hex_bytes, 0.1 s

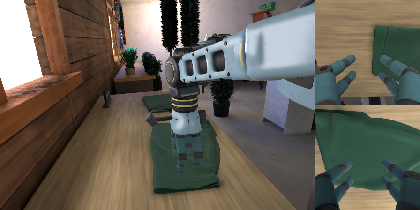R 97 286 761, 0 100 0, 5 0 -100, 55, tips 19 -36 131, 19 36 131, -19 36 131, -19 -36 131. L 52 286 432, 0 100 1, -9 -1 100, 45, tips 19 31 131, 19 -31 131, -19 -31 131, -19 31 131. Base. Camera 412, -2 31 95, 100 6 0

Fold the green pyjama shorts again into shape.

7F97F98058008008007FF8008008008008008008008008008008008008078088038008008009778008008008008008008008008008008008008FE75982B
